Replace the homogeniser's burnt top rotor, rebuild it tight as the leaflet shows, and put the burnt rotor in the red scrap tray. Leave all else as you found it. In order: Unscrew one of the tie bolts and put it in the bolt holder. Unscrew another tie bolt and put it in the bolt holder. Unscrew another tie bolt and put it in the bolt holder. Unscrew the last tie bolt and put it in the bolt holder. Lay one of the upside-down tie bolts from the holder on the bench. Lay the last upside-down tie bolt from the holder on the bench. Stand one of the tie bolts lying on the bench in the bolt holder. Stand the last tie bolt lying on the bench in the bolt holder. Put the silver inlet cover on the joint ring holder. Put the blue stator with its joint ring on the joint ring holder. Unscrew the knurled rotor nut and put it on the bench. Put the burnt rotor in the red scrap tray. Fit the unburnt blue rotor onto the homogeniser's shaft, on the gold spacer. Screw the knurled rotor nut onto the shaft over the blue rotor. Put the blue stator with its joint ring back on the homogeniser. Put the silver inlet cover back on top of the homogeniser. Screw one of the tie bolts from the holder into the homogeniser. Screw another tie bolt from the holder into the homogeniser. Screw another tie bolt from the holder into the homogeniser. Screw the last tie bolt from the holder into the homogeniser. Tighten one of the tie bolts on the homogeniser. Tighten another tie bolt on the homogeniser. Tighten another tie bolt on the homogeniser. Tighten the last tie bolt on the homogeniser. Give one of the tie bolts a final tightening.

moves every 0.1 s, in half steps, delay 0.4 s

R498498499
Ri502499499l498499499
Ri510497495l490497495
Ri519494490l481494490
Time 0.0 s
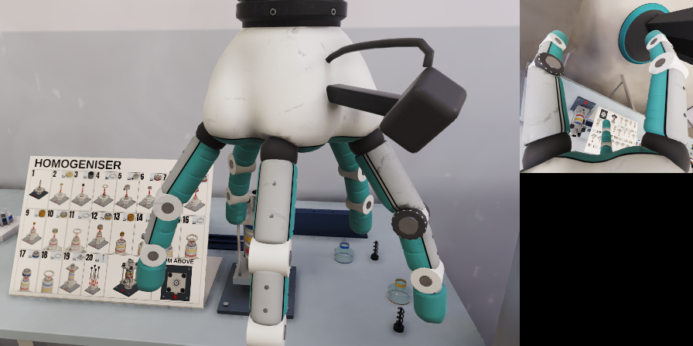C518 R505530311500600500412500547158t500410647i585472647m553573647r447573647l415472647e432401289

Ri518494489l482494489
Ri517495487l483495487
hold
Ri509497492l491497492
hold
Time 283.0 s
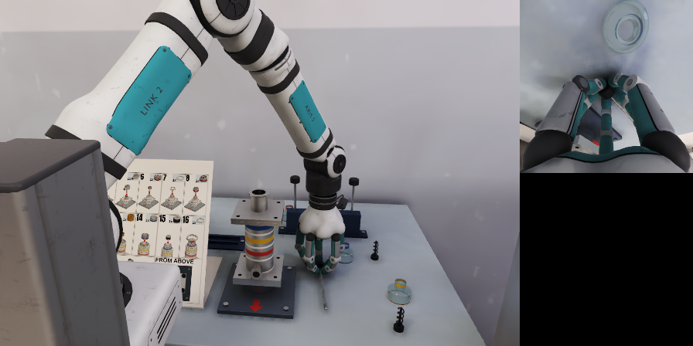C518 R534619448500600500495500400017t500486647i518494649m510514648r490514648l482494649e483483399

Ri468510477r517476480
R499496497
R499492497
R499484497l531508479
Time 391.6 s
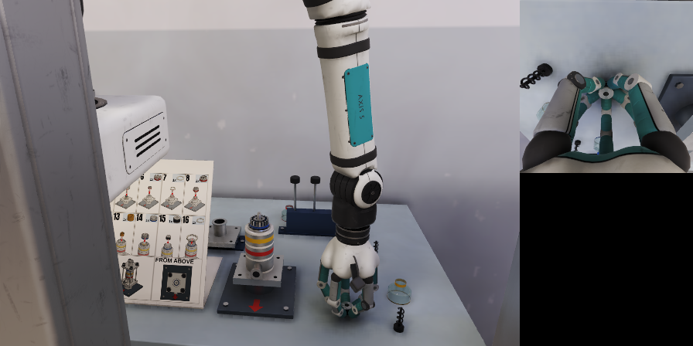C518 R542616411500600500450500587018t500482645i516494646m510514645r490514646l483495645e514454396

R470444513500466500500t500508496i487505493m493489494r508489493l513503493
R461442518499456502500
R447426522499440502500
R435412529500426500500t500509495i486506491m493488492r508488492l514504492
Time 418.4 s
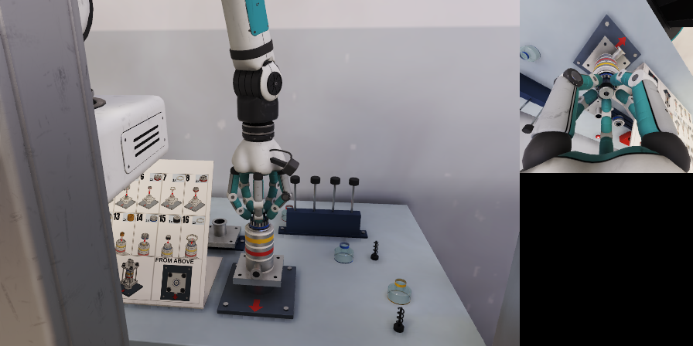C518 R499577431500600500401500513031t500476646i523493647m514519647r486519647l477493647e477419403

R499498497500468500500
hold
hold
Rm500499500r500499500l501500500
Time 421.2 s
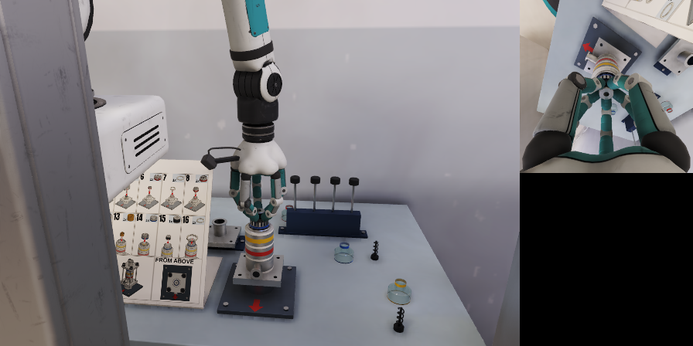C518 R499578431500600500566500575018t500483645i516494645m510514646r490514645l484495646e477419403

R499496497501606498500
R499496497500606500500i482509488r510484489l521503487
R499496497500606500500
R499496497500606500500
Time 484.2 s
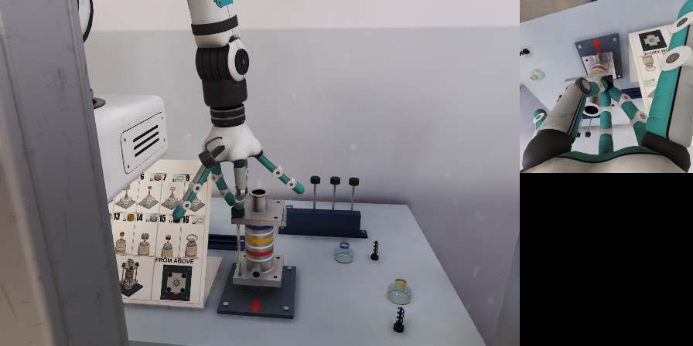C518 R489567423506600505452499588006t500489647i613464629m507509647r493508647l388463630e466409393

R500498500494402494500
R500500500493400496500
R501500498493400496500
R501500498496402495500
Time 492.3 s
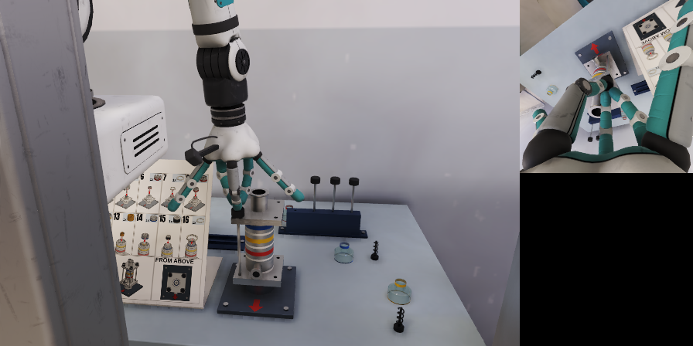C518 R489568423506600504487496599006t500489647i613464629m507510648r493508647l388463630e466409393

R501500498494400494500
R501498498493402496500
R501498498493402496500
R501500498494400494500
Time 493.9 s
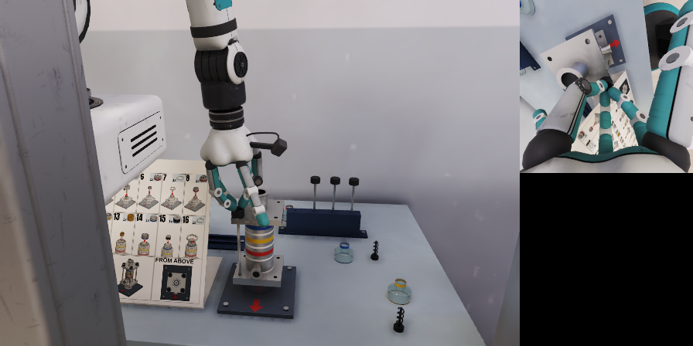C518 R489569423506600505400506504004t500490647i613464629m507507646r493506646l388463630e467410394

R502518496506602506500m498503502r500502501
R501518498506602506500t500499500r500501500
R501518498506602506500
R502518496506602506500
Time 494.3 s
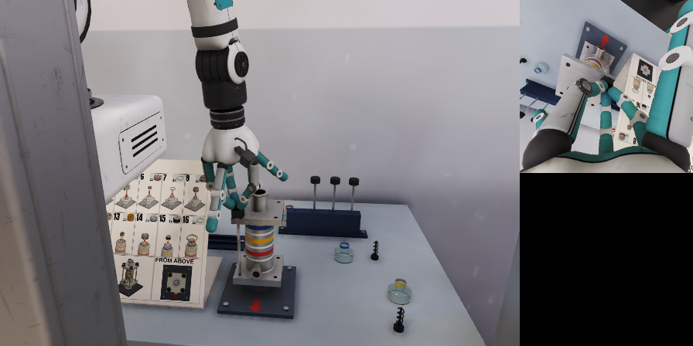C518 R489568423506600505423502563004t500490647i613464629m507508646r494508646l388463630e467410394

R502518496506602506500m499503502r501500500
R502518496504602505500
R502518496504602505500r502500500
R502518496504584505500t500498502
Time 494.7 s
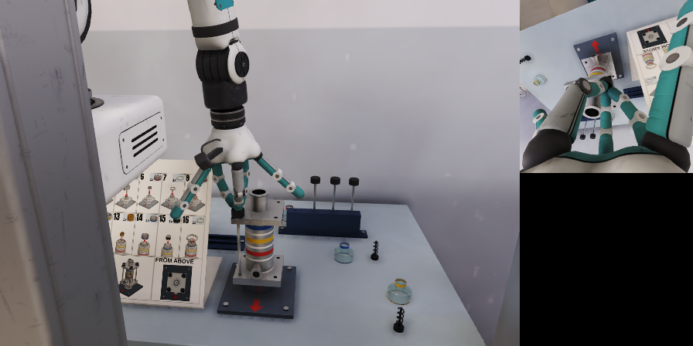C518 R489569423506600505494495600005t500490646i613464629m506508646r492509647l388463630e467410394

R502516496503544504500r502500499
R502518496500514500500t500497502
R501518498m500503501r503499499
Rr502499499
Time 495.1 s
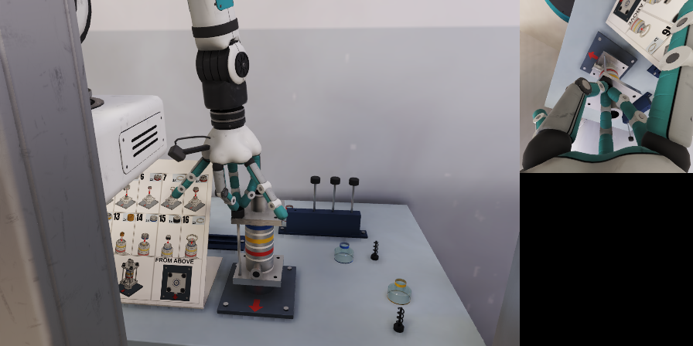C518 R489569423506600505555492583004t500491645i613464629m506508647r492509647l388463630e467410394

hold
R501512498t500495503
R501500498
R501494498497484501500t500494503m500502501
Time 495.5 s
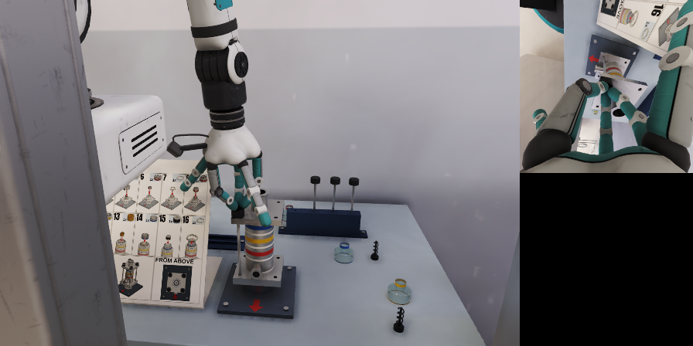C518 R489569423507600506570491571005t500491645i613464629m506509647r492509647l388463630e467410394

R502494496496444498500m500499500
R502496496496414495500t500498501m499498499r501500500
R499498497494404494500t500502499m499498499
R498498499493402496500t500503498r501500500
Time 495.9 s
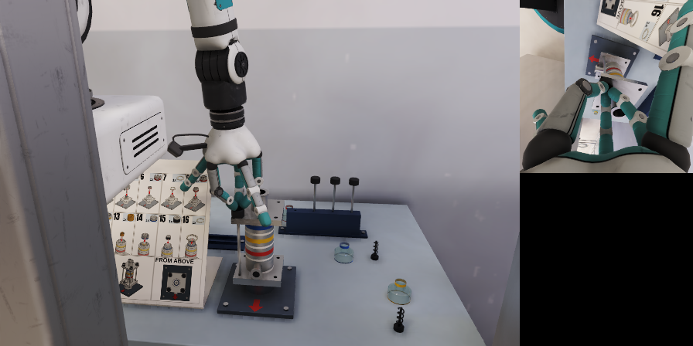C518 R489568423507600505570492571006t500491646i613464629m506510647r492509647l388463630e467409394

R500500500493400496500
R503500499494400494500t500502499
R501500498494400494500
R499500497494402494500
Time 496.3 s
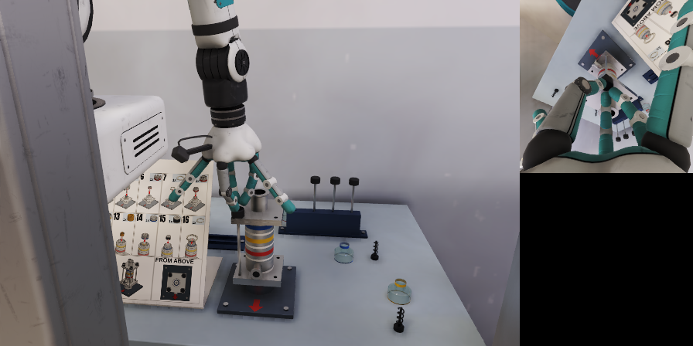C518 R489568423506600505524494597008t500487648i613464629m507510648r493509647l388463630e466409393

R499500497494402494500
R501498498493402496500
R501498498493400496500
R501500498496400495500
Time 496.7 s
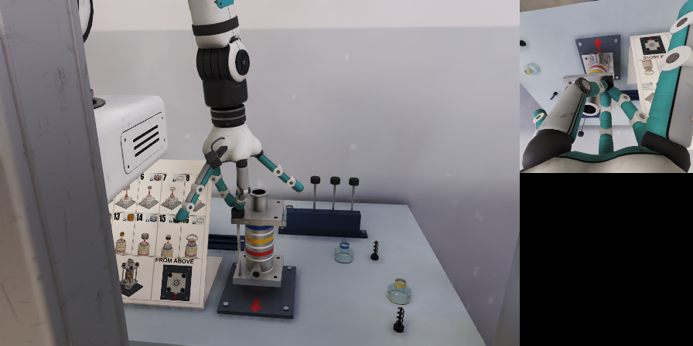C518 R489568423506600505444500583006t500490646i613464629m507509648r493508647l388463630e466409393

R499500497496402495500
R499498497494402494500
R501498498494400494500
R501506498495420497500
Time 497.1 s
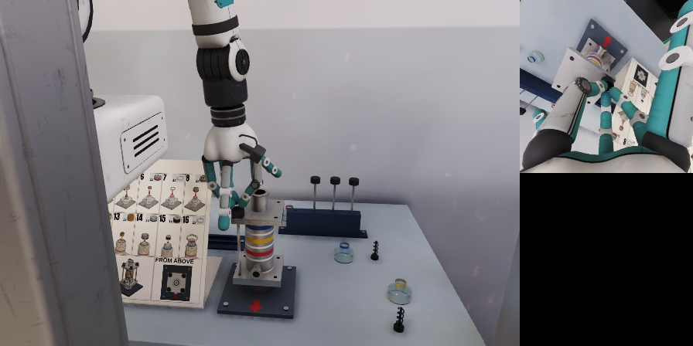C518 R489568423506600504406504533006t500490646i613464629m507509648r493508647l388463630e466409393

R501518498498458499500
R501520498500506500500
R502518501504556502500
R505516503507588504500
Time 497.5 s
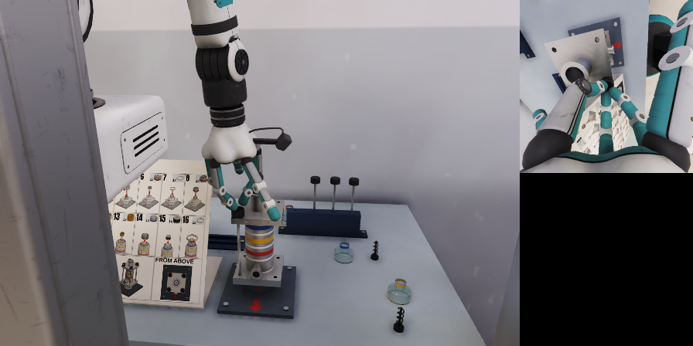C518 R489568423506600505412508454006t500490646i613464629m507509648r493508647l388463630e467409394

R505516503507600504500m499504502r502504502
R506516501506602506500r502505502
R506516501506602506500t500499501m500504502
R507516499506602506500m499505502r502505502
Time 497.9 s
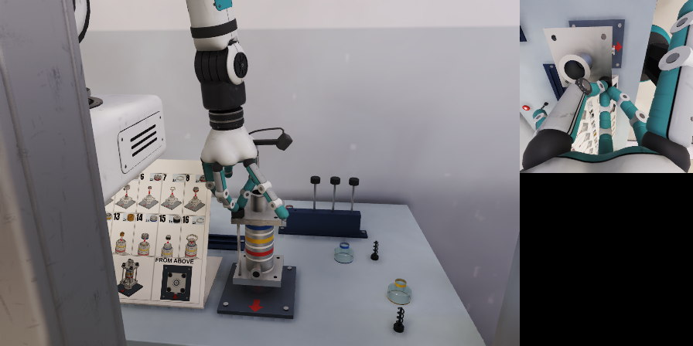C518 R488569422506600504409507460003t500490646i613464629m507506645r493505645l388463630e467410394

R505516498507602504500m499505503r502505502
R504516497506602506500
R504516497506602506500t500497502m498505503
R504516497504602505500m498506503r500502501
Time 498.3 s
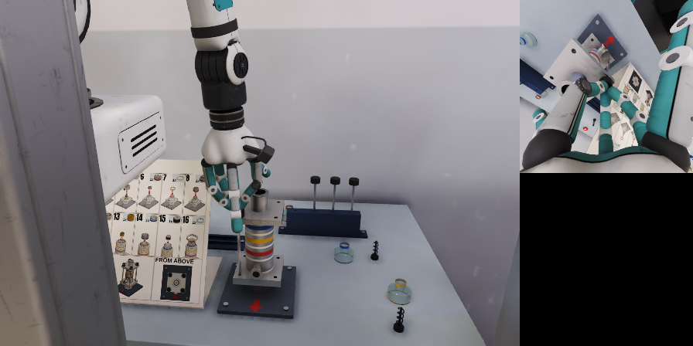C518 R489569423506600505405504531003t500491646i613464629m507506645r493507646l388463630e467410394

R502516496504602505500t500496502r499500500
R502518496506602506500m498507503
R502516496506602506500t500495502
R502516496506602506500t500495503r501500500
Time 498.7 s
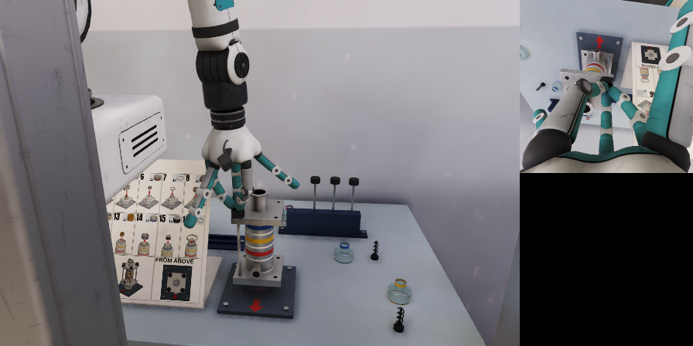C518 R489569423506600505450498587003t500492646i613464629m507507646r494508646l388463630e467410394

R502516496506602506500t500494503
R502516496504584505500m499507503
R500516496501546503500t500493504
Rt500492504r502501500
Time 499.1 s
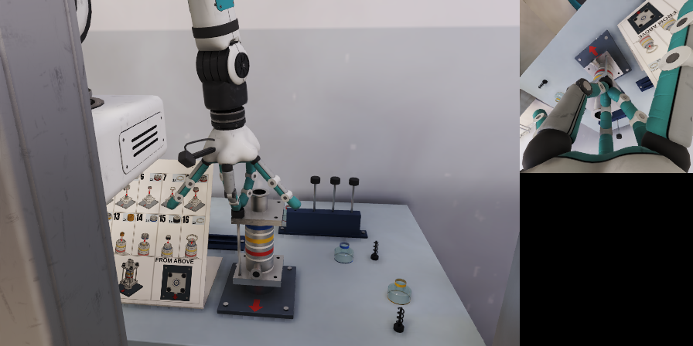C518 R489569423506600505530493595003t500492645i613464629m506507646r493508647l388463630e467410394

Rm499508503
hold
R500504496t500487504m501511503r500504500
R500482496496502503500t500482504m503515503r498508500
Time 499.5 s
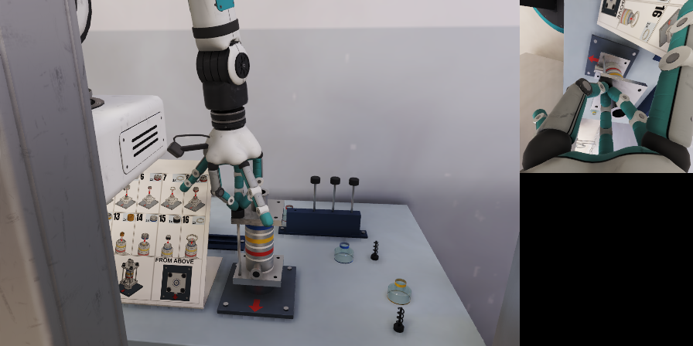C518 R489569423506600505569492571003t500492645i613464629m506508646r493508646l388463630e467410394

R501452498495502504500t500478504m506511501r495508500
R502422501496502507500t500490499m507505498r493508500
R504416505496498507500m508503498r493508500
R514430517494494506500t500500498m506504499r494507500
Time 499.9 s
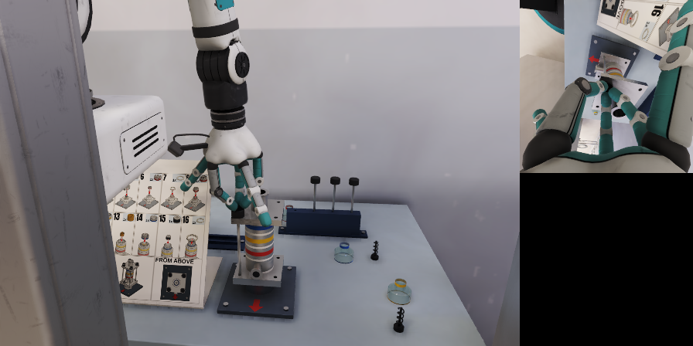C518 R489568423505600504570493571017t500481648i613464629m507516649r492512646l388463630e466409393

R528454540495490504500m504503500
R546480570496482503500
R560498591499476502500
R569504603500474500500
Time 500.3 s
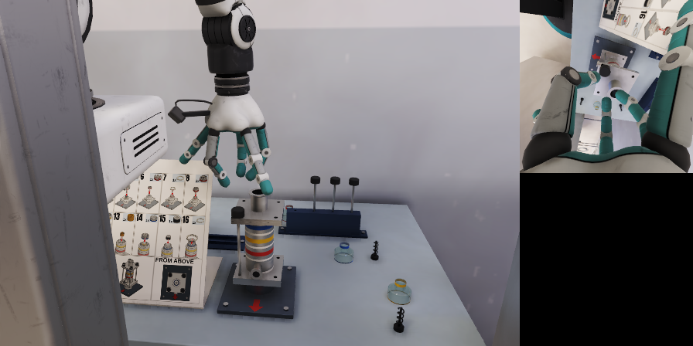C518 R490553424502600502570498572036t500471647i613464629m514521647r486520646l388463630e459403383

R570508606500472500500
R570514606501472498500
R569526603503472499500
R567540599503472499500
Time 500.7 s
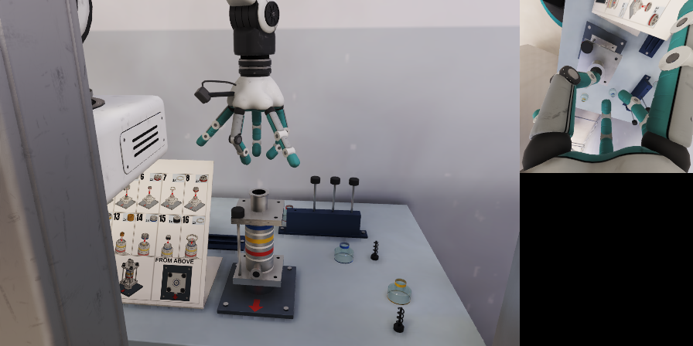C518 R502549442500600500557501582042t500471647i613464629m517523647r483523646l388463630e465407391

R563550598503472499500
R562554597501474498500
R563554595501474498500
R562554592503476499500
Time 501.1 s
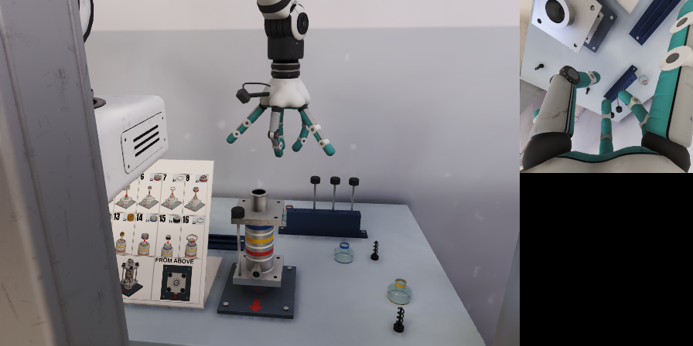C518 R515554462500600499541501591042t500471647i613464629m517524647r483523646l388463630e473416402

R553558579503478499500
R536568556503484499500
R520570531503492499500
R507560513
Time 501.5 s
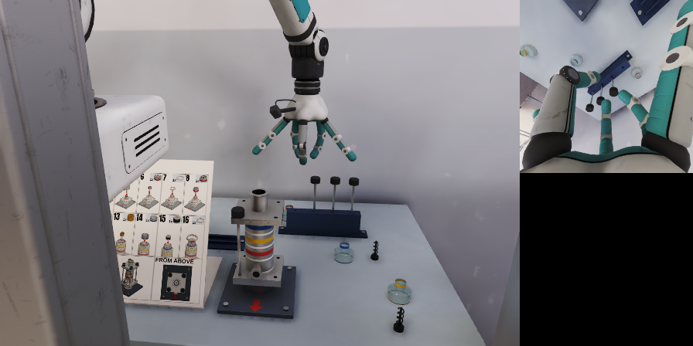C518 R529565484500600499522501598042t500471647i613464629m517524647r483523646l388463630e482436417

R502542501
R499520497501500498500
hold
hold
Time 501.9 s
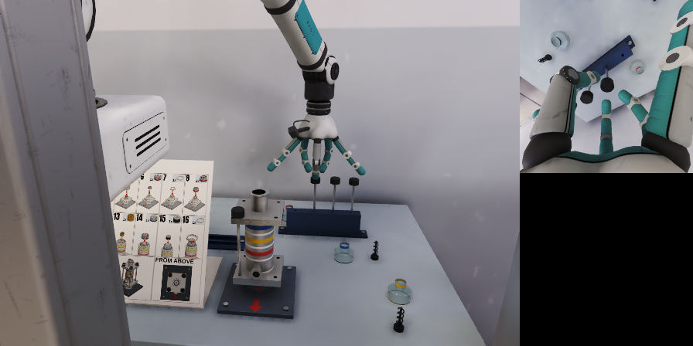C518 R536581495499600499512501599042t500471647i613464629m517524647r483523646l388463630e489459426

hold
hold
hold
hold
hold
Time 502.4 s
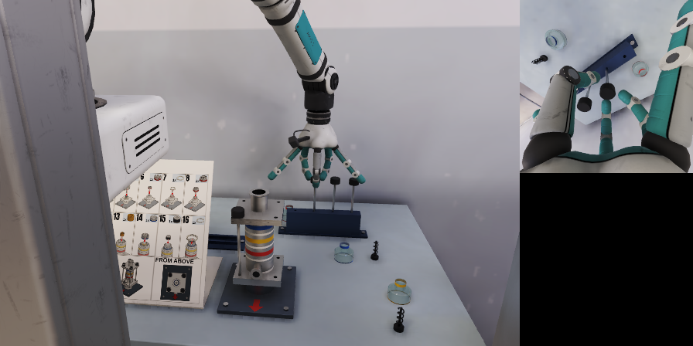C518 R536584495500600500512500599042t500471647i613464629m517524647r483523646l388463630e489461427

Rt500502500m499499500l499500499
Rt500505500m497496500r502497500
Rt500508500m495493500r505494500
Rt500506500m494491500r506492500
Rt500506500m496495500r503496500
Rt500505500m497496500r503496500
Rt500504498m497497498r502497499
Rt500510494i497501502m493490494r506492495l501500501
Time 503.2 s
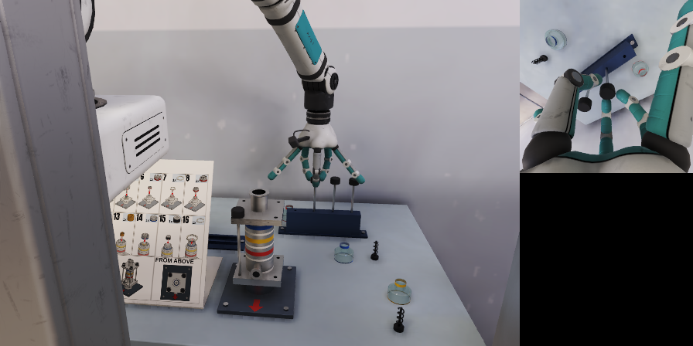C518 R536584495500600500512500599028t500478647i613464629m513518647r487519647l389464631e489461427

R498496499t500513492i493502506m492488492r507491494l505501504
R498480499t500511494r506492495l507502506
R498458499t500512493i494502505l507502505
R499434497i494502505r506492495l506502505
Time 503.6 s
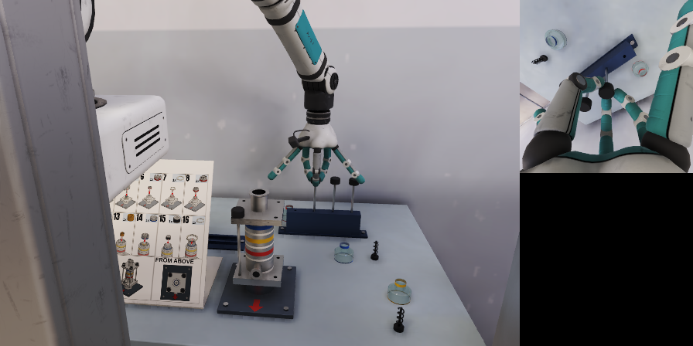C518 R536584494500600500512500599021t500482646i612464630m510515647r489515646l389464631e489461427

R497418496i494502505l506502504
R495412488500510500500i494502504m493488493l506502504
R488418475500526500500t500513493r507492494l502501502
R477428454500554500500
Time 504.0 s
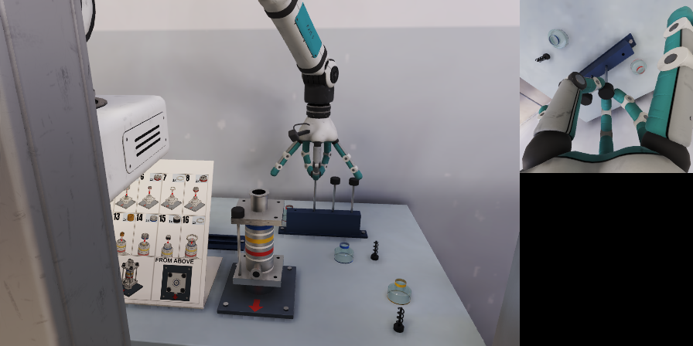C518 R536576495500600500512500599020t500482646i604466636m510515647r489515646l397466638e488455426

R466438432500580500500t500515491i496501502m491486491r508490493
R460444417500598500500t500517490i495501503m490485490r508489493
R457446411500606500500t500519488i494502503m489483488r509487491
R457448411499610502500
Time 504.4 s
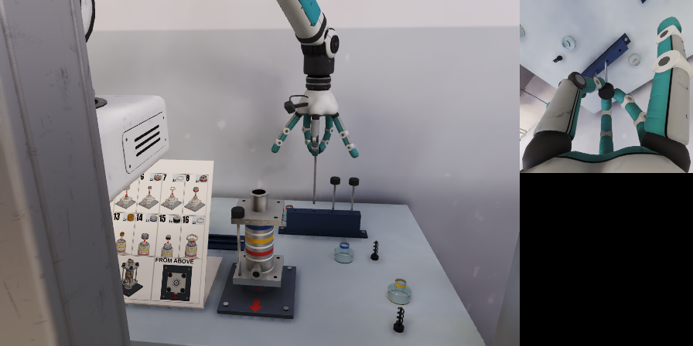C518 R534559490500600500532500595019t500482646i598468641m510514647r490514645l404469642e484440419

R457448411499610502500i497501501
R457446411499608502500t500519488i497501501r510487491
R458446409499608502500m488483488
R458446409499608502500t500520487m488482487
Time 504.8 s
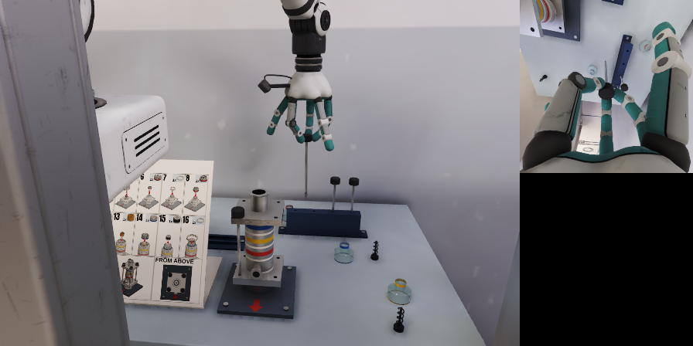C518 R525548472501600501589499546019t500483646i592470644m510514646r490514645l402468641e477422407

R459448412499608502500
R462458423499596502500t500520488
R471474439499574502500
R482496461498548499500
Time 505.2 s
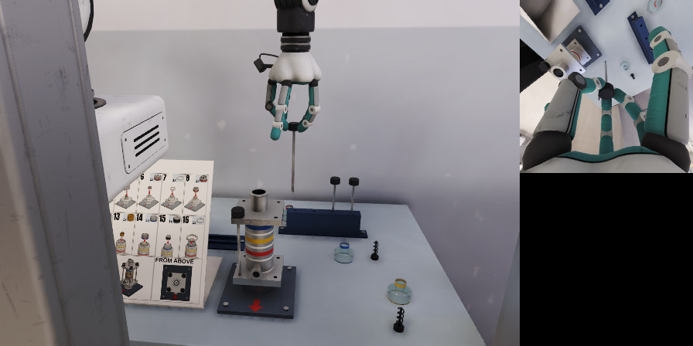C518 R517538455500600501598500478019t500483646i589471645m510514646r490514645l402468641e470411395

R491518479498526499500
R496524491499510502500
R500514496t500517489m490484488r509488492l499499499
R501502498500500500500t500513493i499500501m492487492r506492495
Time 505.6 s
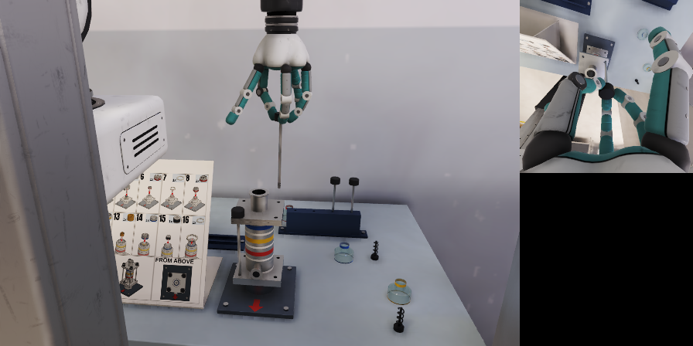C518 R510531440501600501563500423019t500483646i589471645m510514646r490514645l402468641e460402380

hold
Rt500514492m491486491
hold
hold
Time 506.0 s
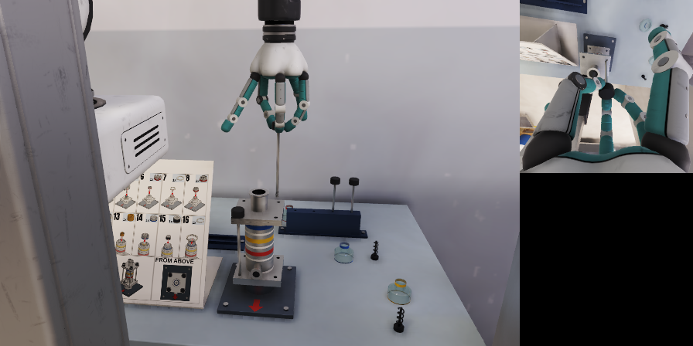C518 R509535439500600500559500420019t500483646i589471645m510514646r490514645l403468642e461403381

R501498498
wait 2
R500508500
R500518500501500498500
R498520499
R498516499
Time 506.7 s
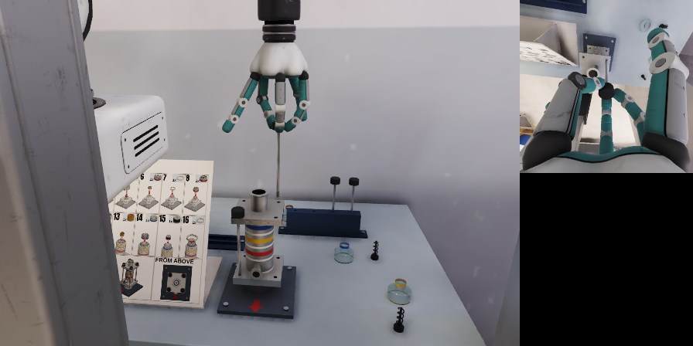C518 R509535439500600500560500420019t500482646i588471646m510514646r490514645l404468643e461403382

hold
hold
hold
R500524496
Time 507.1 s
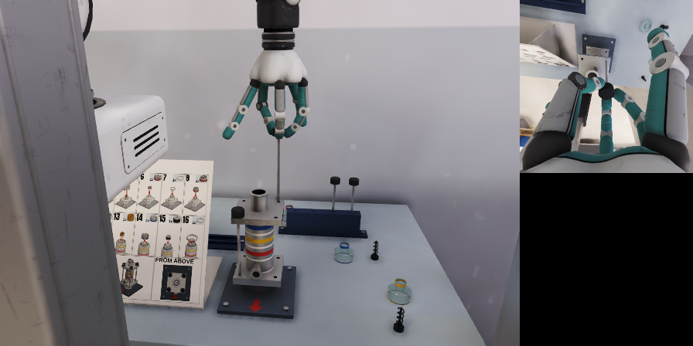C518 R509539439501600500560500420019t500482646i588471646m510514646r490514645l404468643e462404384

R502550496
R501572498
R501584498t501516491i501500499m491485490r507491494
R499590497t501518489m490483488r508489493
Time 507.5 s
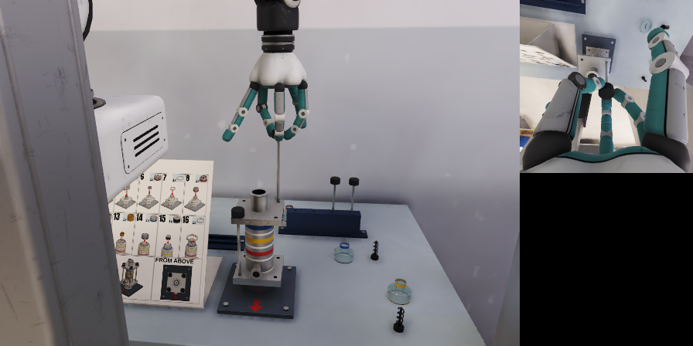C518 R509539439501600501560500420019t500482646i588471646m510514646r490514645l404468643e463404384

R501586498t501520488m489482487r510488492
R501570498
R499552497t501520488r509488492
R497534496t501519488
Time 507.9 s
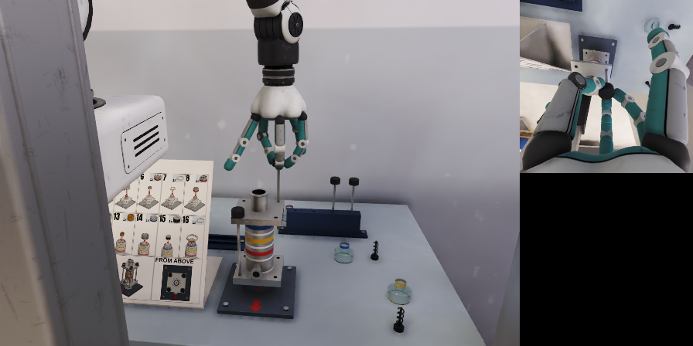C518 R509556439501600500559500420019t500482646i588471645m511514646r490514645l404468643e469409392

R499520497t501514492i499500501m491486491r506492495
R499508497t501513493m492487492r505493496
R499502497t501513493
Rt501514492m491485490r507491494
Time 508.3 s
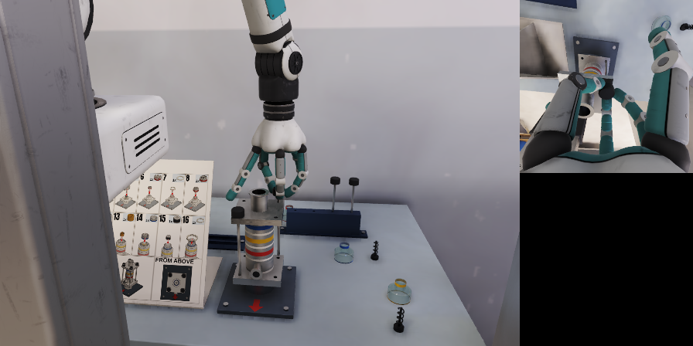C518 R509571439501600500559500420019t500483646i589471645m511514646r491514645l404468643e478419402

Rt501513493m492486491r506492495
Rt501510494m494489493r505493496
Rt500504498m498496498r502498499l499500499
Rt500499500m500501500r500501500l499500500
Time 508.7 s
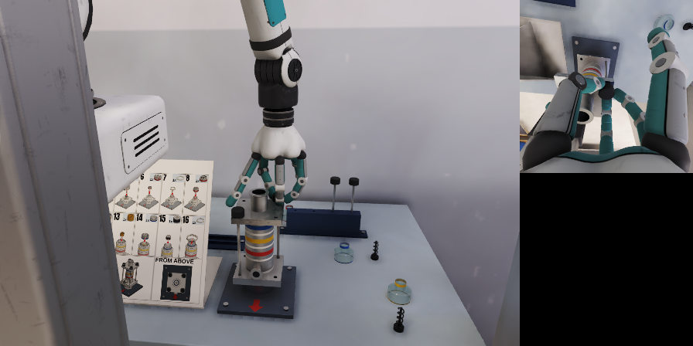C518 R509572439501600500559500420019t500483646i588471646m511514646r490515646l404468643e478419402

Rl499500500
Rt500499500m501500500r499500500
Rt500499500m501500500r499500500
Rt500497500i503499498m503502500r498502500l497499498
Rt500494500i510497494m504505499r497505500l493498495
Ri513496492r496506500l492498495
Ri513496492m502503500r498503500l488496491
